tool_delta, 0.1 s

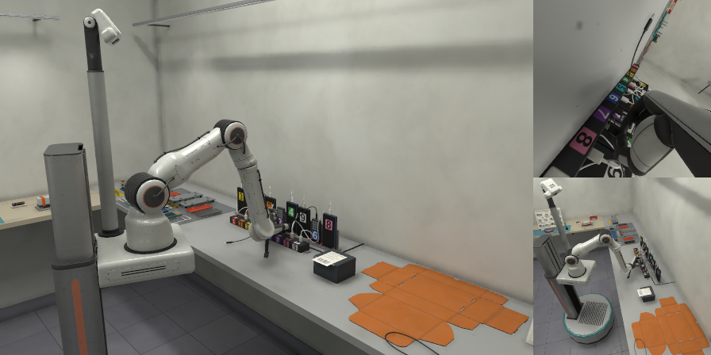R 79 679 1863, 75 19 64, -65 5 75, 0, tips 24 57 155, 27 74 157, 9 64 89, -15 61 79, -32 59 72. Base. Camera 1538, 0 24 97, 100 1 0

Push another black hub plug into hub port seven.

R505499500499500505500t502509495i501492495m500500500r500500500l501500500 B500500500
